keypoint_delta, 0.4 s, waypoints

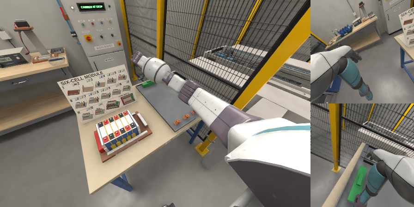R -58 523 846, -11 98 17, 83 0 55, 119, tips 21 -43 132, 30 159 131, 6 159 132. L -626 287 -7, 0 100 1, 74 0 -67, 119, tips 21 13 152, 30 -130 154, 6 -130 154. Base. Head -28 46. Camera 617, 0 72 70, 100 0 0

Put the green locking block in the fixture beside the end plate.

R501530501499499501501499499t500503501i500495504m500496503 Lt500500500 B500500500
